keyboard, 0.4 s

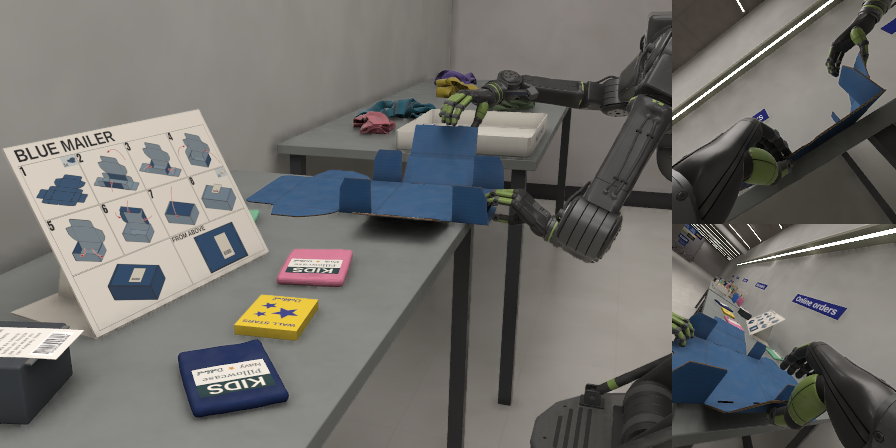R 309 321 1832, -47 79 -40, -60 -62 -51, 59, tips 15 9 125, 21 83 126, 4 83 125, -12 83 122, -28 86 109. L 331 463 1555, -83 33 45, 29 94 -16, 0, tips 17 -44 123, 21 -57 123, 5 -57 120, -12 -73 122, -28 -75 109. Base. Camera 466, 0 30 95, 100 1 0

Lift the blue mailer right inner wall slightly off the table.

R> a10 r20 s29 x3
